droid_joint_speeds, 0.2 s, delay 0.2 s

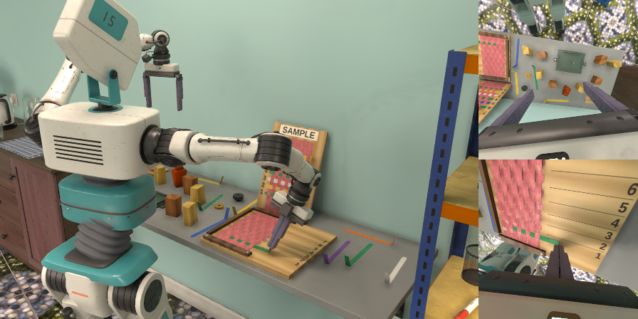R joints 47 103 -79 100 -63 71 1, 229 -483 56, -16 37 -91, -26 -91 -32, 0. L joints 132 8 -115 60 -46 98 -134, 504 66 407, 0 0 -100, 0 100 0, 128. Torso joints 387. Base. Camera -1012 -879 816, 87 36 -34, 38 -92 -1

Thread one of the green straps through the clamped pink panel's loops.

[0.00, -0.06, 0.06, 0.16, -0.08, -0.04, 0.24, 1.00, 0.00, 0.00, 0.00, -0.01, 0.00, 0.00, 0.00, 0.00, -0.001, 0.000, 0.000, 0.00]
